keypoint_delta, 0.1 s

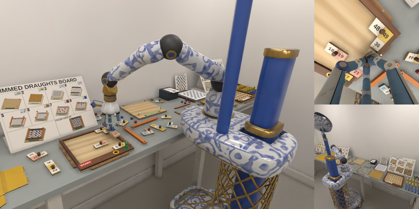R -218 483 900, -3 100 0, 65 2 76, 6, tips 0 -11 145, 10 6 146, -10 5 145. Base. Camera 542, 1 36 93, 100 -3 0

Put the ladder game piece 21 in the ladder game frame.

R501510500501500504493500494t500512494i484490490m515492490 B500500500
